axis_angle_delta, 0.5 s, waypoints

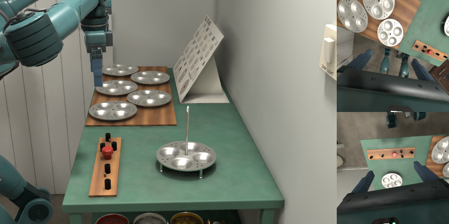R 375 -182 267, 0 0 -100, 0 100 0, 110. L 424 122 301, 0 0 -100, 0 -100 0, 110. Base. Camera 305 -1276 628, 22 89 -40, 97 -23 2

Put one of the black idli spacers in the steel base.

right position: 0.2 1.0 -1.8; rotation: 0.30 0.50 -0.81 6.8; gripper: 7.0
left position: -0.1 0.1 0.1; rotation: -0.57 -0.82 0.04 0.1
